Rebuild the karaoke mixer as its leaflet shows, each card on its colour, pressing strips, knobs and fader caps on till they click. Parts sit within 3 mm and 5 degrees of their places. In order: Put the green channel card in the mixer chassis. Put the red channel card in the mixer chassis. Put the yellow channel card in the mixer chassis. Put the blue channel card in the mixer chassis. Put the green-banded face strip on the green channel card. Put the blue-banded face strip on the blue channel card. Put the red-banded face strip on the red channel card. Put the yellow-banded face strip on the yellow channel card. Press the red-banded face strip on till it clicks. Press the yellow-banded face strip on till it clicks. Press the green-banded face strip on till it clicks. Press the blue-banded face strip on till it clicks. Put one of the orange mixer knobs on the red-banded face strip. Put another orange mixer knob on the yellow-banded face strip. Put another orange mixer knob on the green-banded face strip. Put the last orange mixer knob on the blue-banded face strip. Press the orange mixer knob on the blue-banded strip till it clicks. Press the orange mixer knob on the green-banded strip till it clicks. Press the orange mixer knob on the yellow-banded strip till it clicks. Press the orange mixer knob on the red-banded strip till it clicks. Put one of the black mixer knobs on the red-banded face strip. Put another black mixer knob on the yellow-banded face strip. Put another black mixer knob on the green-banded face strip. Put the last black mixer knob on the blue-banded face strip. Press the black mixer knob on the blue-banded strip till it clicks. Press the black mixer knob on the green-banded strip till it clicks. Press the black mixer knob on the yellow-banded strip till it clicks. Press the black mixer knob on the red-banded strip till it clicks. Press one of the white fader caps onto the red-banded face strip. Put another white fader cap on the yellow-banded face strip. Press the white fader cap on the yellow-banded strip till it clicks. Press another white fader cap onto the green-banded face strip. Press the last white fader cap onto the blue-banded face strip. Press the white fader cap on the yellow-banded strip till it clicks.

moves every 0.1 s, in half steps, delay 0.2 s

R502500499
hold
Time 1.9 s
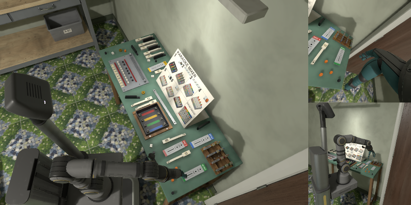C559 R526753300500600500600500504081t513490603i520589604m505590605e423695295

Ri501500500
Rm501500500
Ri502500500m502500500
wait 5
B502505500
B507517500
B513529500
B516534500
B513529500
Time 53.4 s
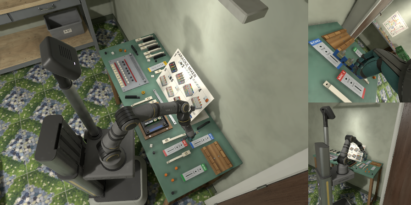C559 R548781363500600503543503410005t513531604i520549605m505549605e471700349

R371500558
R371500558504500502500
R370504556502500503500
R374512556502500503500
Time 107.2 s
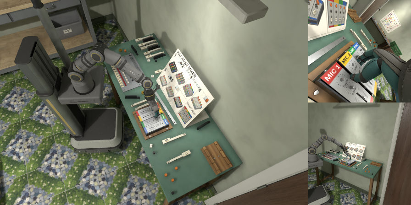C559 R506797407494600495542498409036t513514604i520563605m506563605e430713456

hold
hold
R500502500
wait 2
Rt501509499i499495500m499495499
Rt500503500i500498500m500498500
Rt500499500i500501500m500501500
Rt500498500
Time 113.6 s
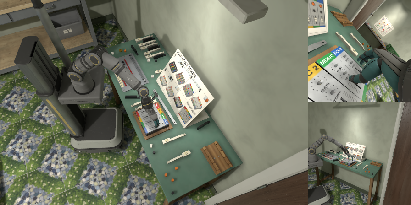C559 R506796388505599489542488410049t513509604i520570605m506570606e431714450

hold
hold
Rt501500501
hold
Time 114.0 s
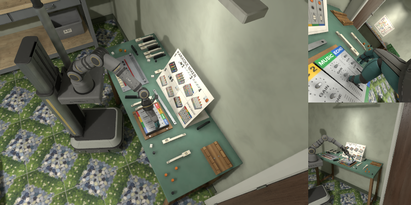C559 R506797388506599489542488410048t512509604i520570605m506570606e431715450

hold
R502498499
R504480495
R512472478
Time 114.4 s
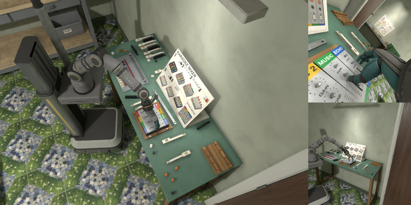C559 R506797388506599490542488410048t513509605i520570605m506570606e431715450

R521468458
R525488446t499500500
R525508446
R519524462
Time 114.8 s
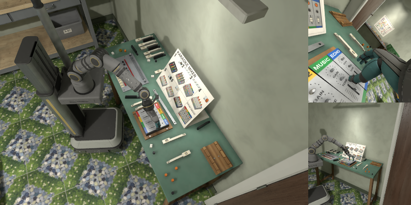C559 R508793384505599489542488410049t513509605i520570605m506570606e431716447

R510528479
R505526492
R501522497
hold
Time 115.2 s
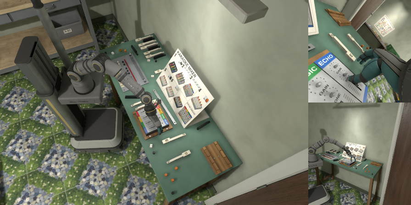C559 R511796379505599489542487410049t512508605i520570605m506570606e434720443

hold
Rt501500500
hold
hold
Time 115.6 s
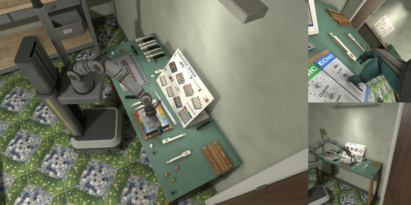C559 R511796379506599489542488410049t512509605i520570605m506570606e434721443

R502520499t501500500
R502522499
hold
Rt501501500
hold
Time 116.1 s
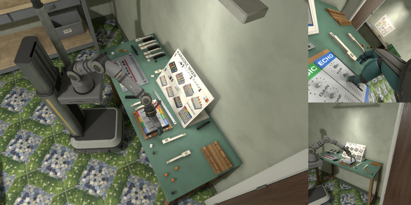C559 R511797379506599490542488410049t512508604i520570605m506570606e434721443

hold
R502492499t501506501i500495500m500494500
R499464503t500511501i500489500m500489500
R492434524t500505500i500498500m500498499
R480414555t500509499i499496500m500496499
R465430591500502500500t501513497i499494499m499494498
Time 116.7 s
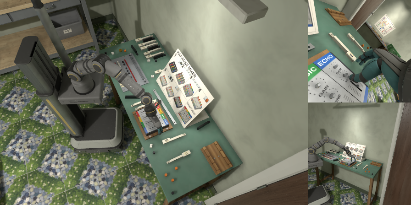C559 R510791380505599489542488410035t513516605i520564606m506563605e433719444

R457456615503502501500t500503500i500495500m500495500
R450480631504504502500t500501500m500499500
R448492639504504502500t499496501m500500501
R447498640504504502500e439456550
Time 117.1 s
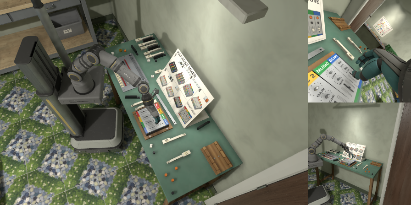C559 R505784395506599489541488410025t513522604i520559605m505559605e425708454

R445500641504504502500
R445502641504504502500
R446502643
R446502643504504502500
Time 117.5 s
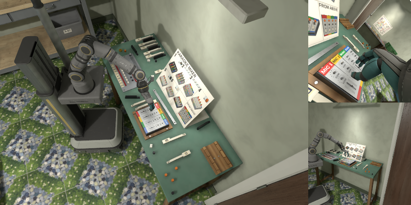C559 R497784417505599491540490409027t512520604i520559606m505559605e415702461

R446500643
R448500642504504502500
R448500642
R448500642505504504500
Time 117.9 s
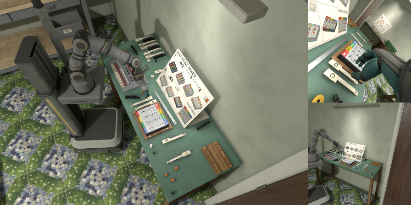C559 R488784443505600492538491408027t512520604i520559606m505559605e408699466

R446500643
R446500643
R446500643504504502500
R446500643504504502500
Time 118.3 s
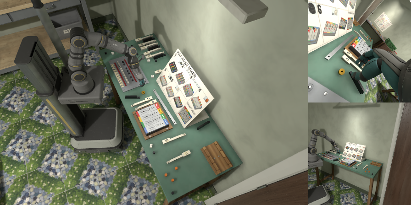C559 R480784465504600494537493407027t512520604i520559606m505559605e404698469

R447500640504504502500
R447502640
R447500640504504502500
R447502640
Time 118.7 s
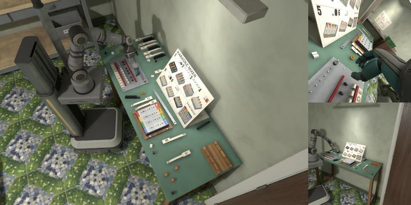C559 R472784488503600495535495407027t512520604i520559606m505559605e404698474

R447500640505504504500
R447500640
R447500640
R448500639504502502500
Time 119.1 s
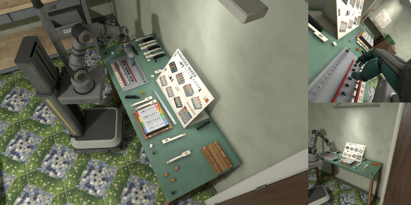C559 R464784510502600497533496406027t512520604i520559606m505559605e407701481

R448500639504504502500
R448500639
R447504637504504502500
R448516635
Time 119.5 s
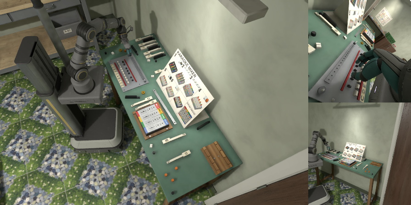C559 R457784533501600498532498405027t512520604i520559606m505559605e410707492

R450532626504502502500
R462558597
R476578563
R489582531
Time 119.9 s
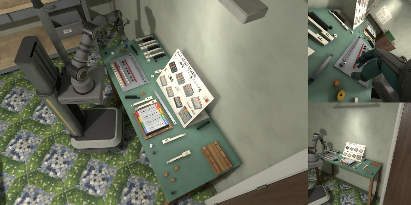C559 R449790552500600499531499405027t512520604i520559606m505559605e411718505

R496572512
R499548503
hold
hold
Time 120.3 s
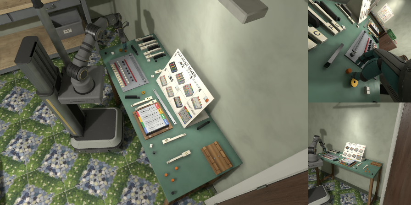C559 R448800555500600499530500405027t512520604i520559606m505559605e412725510

hold
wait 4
R501498497
R502496496
hold
